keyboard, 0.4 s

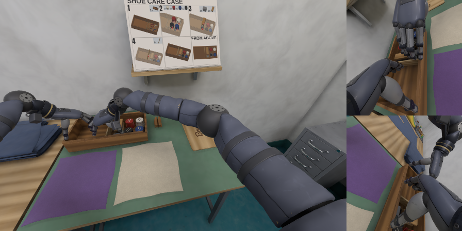R -292 414 427, -9 97 23, -99 -6 -12, 96, tips 15 -12 123, 21 106 124, 4 106 125, -12 105 122, -27 102 103. L -428 422 443, 0 100 0, -72 0 -69, 96, tips 15 12 123, 21 -106 124, 4 -106 125, -13 -107 122, -28 -103 103. Base. Head -11 37. Camera 1324, 0 60 80, 100 0 0

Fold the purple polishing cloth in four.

R> f4 s10 k1 e5 x17 thumb 0 17 1 index 0 -12 1 middle 0 -12 1 ring 0 -12 0 little 0 -10 5 L> a3 r1 s15 q3 x16 thumb 0 -16 1 index 0 12 1 middle 0 12 0 ring 0 12 0 little 0 12 5
